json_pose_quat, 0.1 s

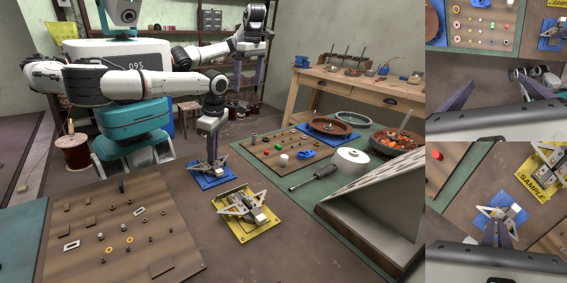R 430 99 43, 0 0 -100, 35 -94 0, 10. L 315 401 219, 0 0 -100, 0 -100 0, 128. Base. Camera 832 -282 444, -62 59 -52, 68 74 2
{"right": {"position": [0.430, 0.099, 0.043], "rotation": [0.001, 0.984, 0.178, 0.001], "gripper": 0.010}, "left": {"position": [0.315, 0.401, 0.219], "rotation": [0.000, 1.000, 0.000, 0.000], "gripper": 0.128}, "base": [0.000, 0.000, 0.000]}

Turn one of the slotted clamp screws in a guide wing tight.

{"right": {"position": [0.430, 0.103, 0.043], "rotation": [0.001, 0.998, -0.062, 0.000], "gripper": 0.007}}
